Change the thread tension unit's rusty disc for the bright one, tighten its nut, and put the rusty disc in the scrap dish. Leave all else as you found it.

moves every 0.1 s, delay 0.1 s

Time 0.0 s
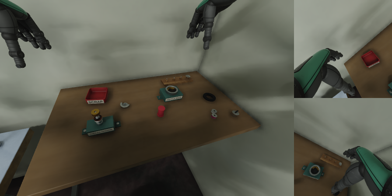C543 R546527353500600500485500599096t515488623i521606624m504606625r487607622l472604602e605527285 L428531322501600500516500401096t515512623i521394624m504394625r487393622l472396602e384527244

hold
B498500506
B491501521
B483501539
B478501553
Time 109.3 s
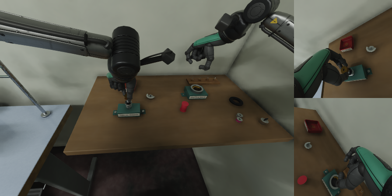C543 R553553354500600500447500585021t517522607i517572607m507544574r490540566l479539560e616537275 L487568324500600500527500404015t515469624i524440625m505438624r490460561l479460555e417500268

L500500499500554500500r500499497l500499498e464520483
L500500499500550500500
L500501499500548500500
L500501500499547500500t501481493r500499498l500499498
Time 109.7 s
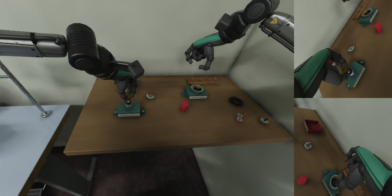C543 R553553354500600500447500585021t517522607i517572607m507544574r490540566l479539560e616537275 L487568324499600500452500413015t515469624i525440625m505438625r490459558l479459553e402508261

L501501500499547500500e495541510
L501501499500550500500e504551518
L500501499499554500500r499498499
L500501499499557500500
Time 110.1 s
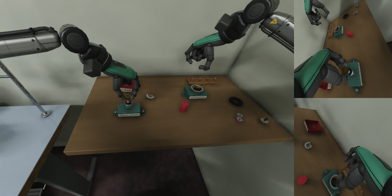C543 R553553354500600500447500585021t517522607i517572607m507544574r490540566l479539560e616537275 L487568324500600500407500463015t515469624i524440625m505438624r490459556l478458551e399524265

L501501499499558500500
L501501499500559501500e546506529
L501501499500555501500e548495525
L501500499499536501500
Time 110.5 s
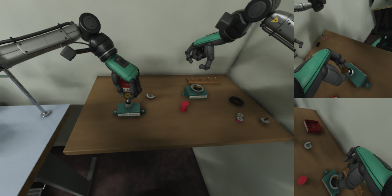C543 R553553354500600500447500585021t517522607i517572607m507544574r490540566l479539560e616537275 L486567324501600501410500543015t515469624i524440625m505438624r490457556l478458551e413532276

hold
hold
Lm500507497
Lt501484495i498507497m500505498
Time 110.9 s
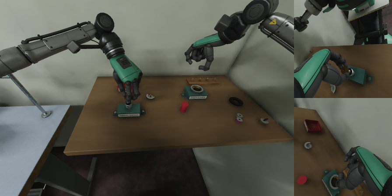C543 R553553354500600500447500585021t517522607i517572607m507544574r490540566l479539560e616537275 L486568324501600500427501569015t516470624i524441625m505439624r490457556l478458551e421531280

Lt500495498i499502499m500502499
Lt500501500i500499500m500499500
Lt500501500i500499500
L500500499500495501500t500501500i500498500m500498500
L500501499501476501500t500501500i500497500m500497500
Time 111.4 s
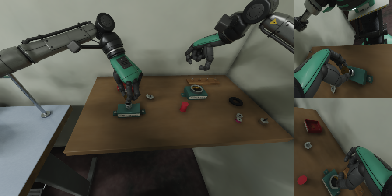C543 R553553354500600500447500585021t517522607i517572607m507544574r490540566l479539560e616537275 L486568324501600500427501569019t516473624i524439625m505438624r490457556l478458551e421531280

L500501499501455501500t500504500i500492500m500494500r500501501l500501501e460497480
L499500499501444500500t500505500i500492500m500494501r500501502
L500498499501443499500t500504500r500502506l501502505e459487471
L501498500501445499500t499500500m501498501r500501504l501501504
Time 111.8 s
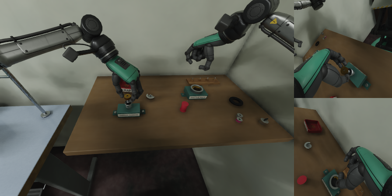C543 R553553354500600500447500585021t517522607i517572607m507544574r490540566l479539560e616537274 L487568324499600500402499522028t516476624i524433625m506433624r490458557l478459552e408530273

L501498500501448499500m501499500e478474477
L501500500501450499500r500502503l501501503
L500499500501452499500r500502503
L500498500501453499500r500501503e505471494
